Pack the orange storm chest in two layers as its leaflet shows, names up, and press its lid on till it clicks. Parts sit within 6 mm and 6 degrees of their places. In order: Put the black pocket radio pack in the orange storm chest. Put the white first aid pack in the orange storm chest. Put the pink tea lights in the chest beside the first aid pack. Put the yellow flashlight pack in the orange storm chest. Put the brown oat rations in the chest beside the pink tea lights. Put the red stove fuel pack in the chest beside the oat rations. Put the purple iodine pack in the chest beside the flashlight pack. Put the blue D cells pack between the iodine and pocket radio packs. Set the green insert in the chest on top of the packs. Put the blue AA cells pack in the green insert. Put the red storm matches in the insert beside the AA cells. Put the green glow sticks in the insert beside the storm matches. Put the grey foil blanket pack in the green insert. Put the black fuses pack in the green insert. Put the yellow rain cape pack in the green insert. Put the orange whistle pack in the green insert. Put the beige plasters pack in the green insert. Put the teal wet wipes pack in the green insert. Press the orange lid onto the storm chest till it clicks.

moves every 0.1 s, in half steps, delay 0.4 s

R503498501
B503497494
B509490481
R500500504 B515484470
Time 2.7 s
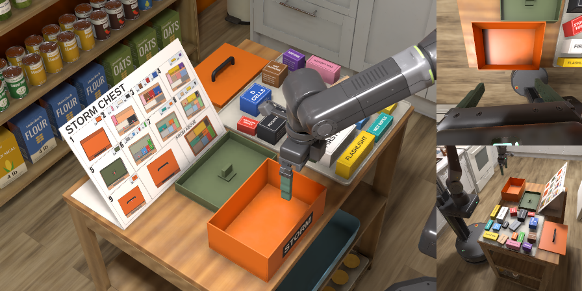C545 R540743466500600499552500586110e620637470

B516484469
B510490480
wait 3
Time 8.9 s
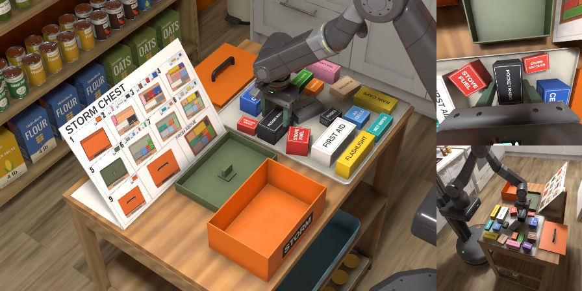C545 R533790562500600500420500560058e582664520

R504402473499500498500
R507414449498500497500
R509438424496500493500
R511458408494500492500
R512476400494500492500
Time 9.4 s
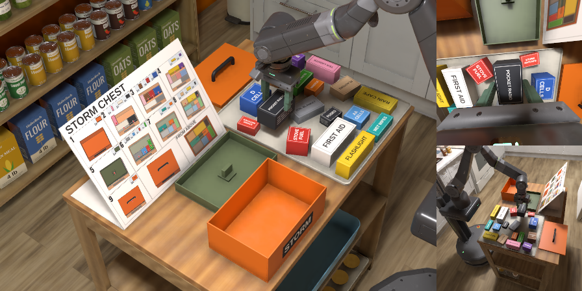C545 R534772560500600500420500560058e589657516

R514486396494500492500
R515494393493500493500
R513498395493500493500
R513498395493502493500
R512498396494502492500
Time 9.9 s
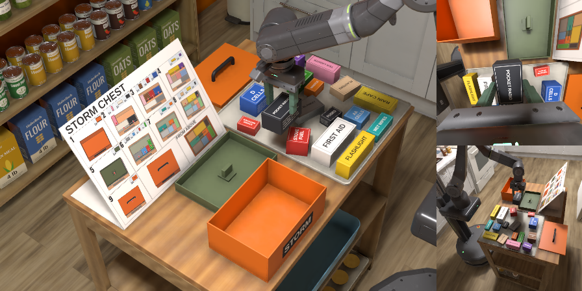C545 R536760538506600496420507559058e598648504

R513498395494500492500
R513498395493500493500
R513498397494500494500
R513500405494500494500
R510506426494500494500
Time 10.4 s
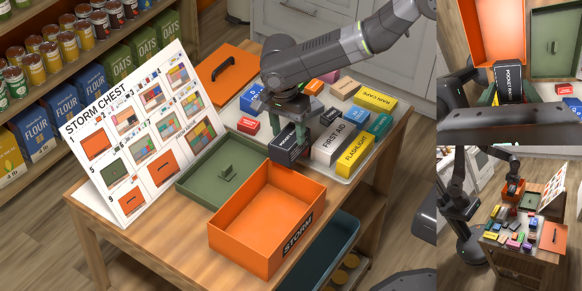C545 R539759510513599491421516559058e601645493

R508510451
R504508478
hold
hold
hold
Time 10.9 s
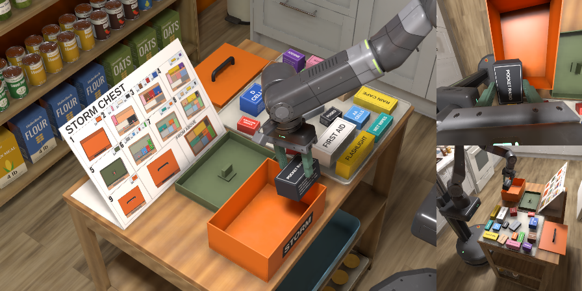C545 R541761486519597486422523558058e602644484

hold
hold
R504498502
R504498502499500498500
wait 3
R505522504
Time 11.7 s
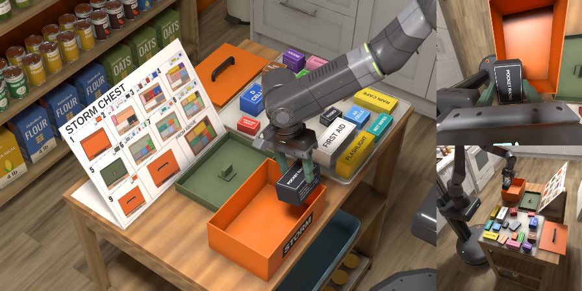C545 R541761484519597486422524558058e601644483

R505548504501500502500
R504570502
R503578501
R504580502
R504570502
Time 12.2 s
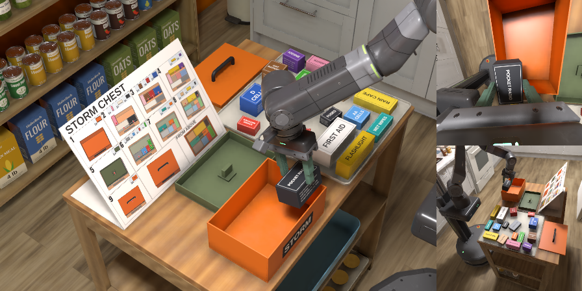C545 R542765485520597485422525558058e600645483

R508550502500500500500
R510532500500500500510
R507514500500500500503
hold
hold
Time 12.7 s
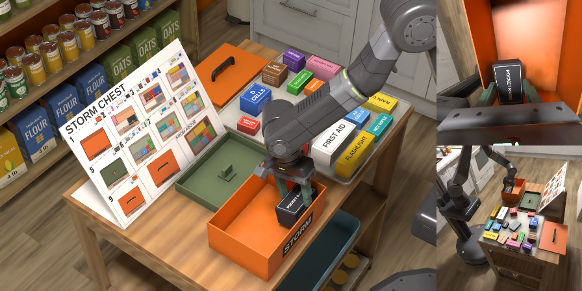C545 R542785485519597486422524558058e587653482

hold
hold
hold
hold
R501498502500500500487
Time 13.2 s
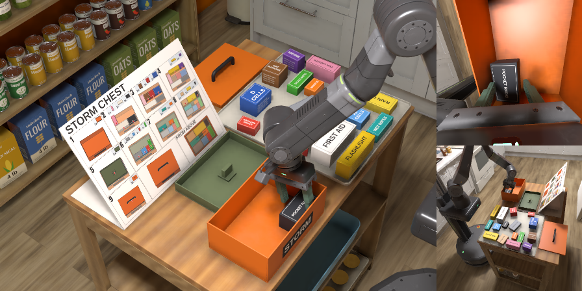C545 R543788485520597486422524558061e585655481

hold
R504500499
R508500497
R509498496
R509498496
hold
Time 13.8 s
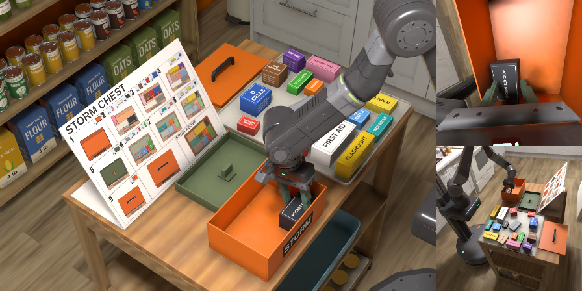C545 R543788485520597486422524558048e584655481

hold
hold
R503470501
R501440502500500500519
R501420502
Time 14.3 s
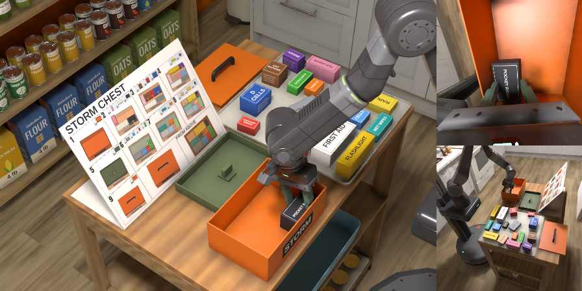C545 R544788484520597486422524558048e585655481

R503418508
R512434528502500503500
R524456554503500505500
R538476578504498507500
R545490595506498508500
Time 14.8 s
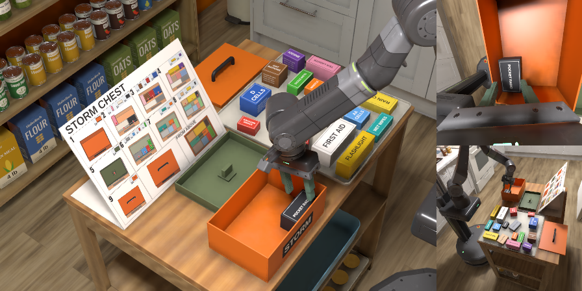C545 R544776484520597486422524558060e592650482

R549496602507500510500
R551498603509500510500
R551500603509498510500
R548504603508498509500
R547512601507500510500
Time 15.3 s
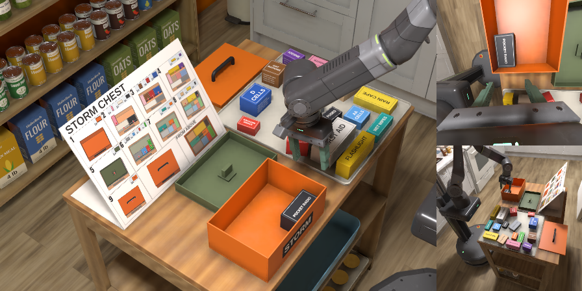C545 R552767503514598489421517558067e604643488

R546520600508500509500
R544538591508500509500
R537554579507498507500
R525558551
R510550522504500502500
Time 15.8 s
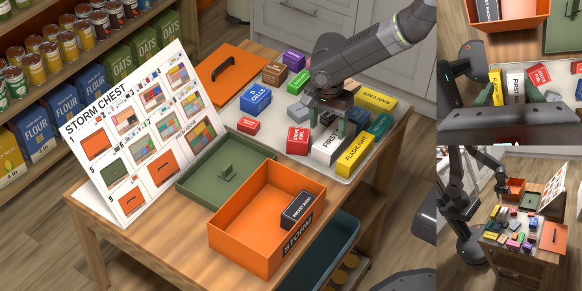C545 R565769530504600496419506559067e612640498

R503530505
hold
hold
hold
hold
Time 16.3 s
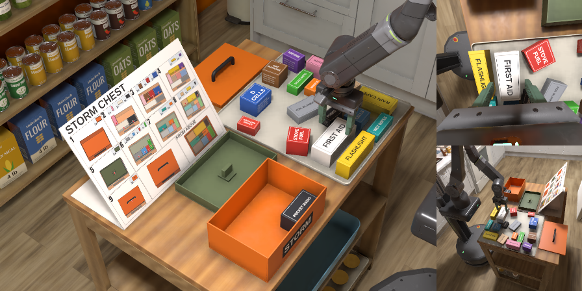C545 R571782544500600500419500559067e607644508

hold
hold
R501500497
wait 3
R503516501
R503532501498502501500
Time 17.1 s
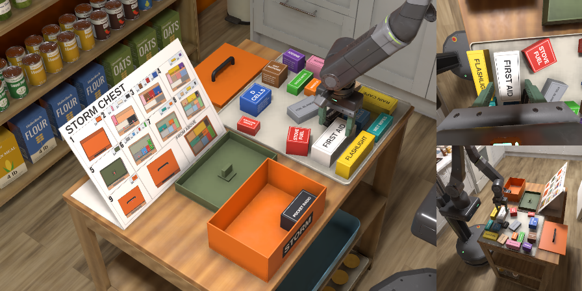C545 R571782544500600501419500559067e606645509

R503536501
R503528501
R502514499
R502504499
hold
R502500499500500500483
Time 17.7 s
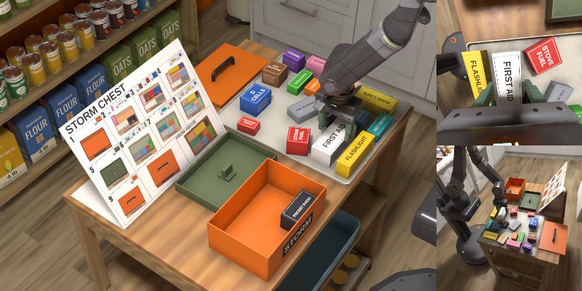C545 R571788544500600500420500559067e601647511

hold
hold
hold
hold
hold
